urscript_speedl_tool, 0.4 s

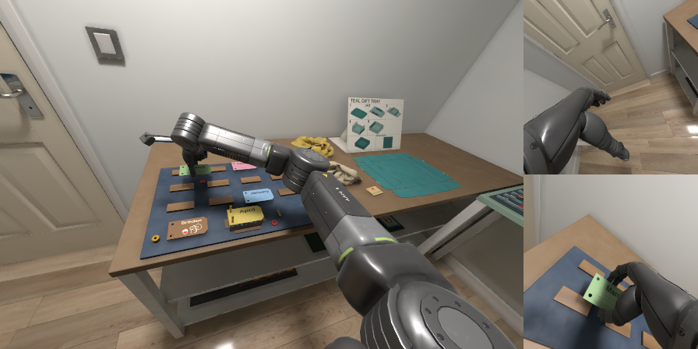R -204 394 505, -1 100 2, -28 -2 96, 53, tips 15 13 124, 24 80 125, 7 81 126, -10 41 57, -21 40 52. L -553 181 -105, 0 100 0, 61 0 -80, 96, tips 15 12 123, 21 -106 124, 4 -106 125, -13 -107 122, -28 -104 102. Base. Head -38 30. Camera 469, 7 61 79, 99 -11 0

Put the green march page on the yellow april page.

speedl(in_tool([-0.142, -0.187, -0.028, 0.00, 0.00, 0.00]), a=5) # right
rq_move(154) # right
set_thumb([0.000, 0.000, 0.000]) # right
set_index([0.000, 0.000, 0.000]) # right
set_middle([0.000, 0.000, 0.000]) # right
set_ring([-0.002, 0.003, -0.003]) # right
set_little([-0.001, 0.002, -0.002]) # right
speedl(in_tool([0.000, 0.000, 0.000, 0.00, 0.00, 0.00]), a=5) # left
rq_move(0) # left
set_thumb([0.000, 0.000, 0.000]) # left
set_index([0.000, 0.000, 0.000]) # left
set_middle([0.000, 0.000, 0.000]) # left
set_ring([0.000, 0.000, 0.000]) # left
set_little([0.000, 0.000, 0.000]) # left
set_base([0.000, 0.000, 0.000])
set_head([0.00, 0.00])
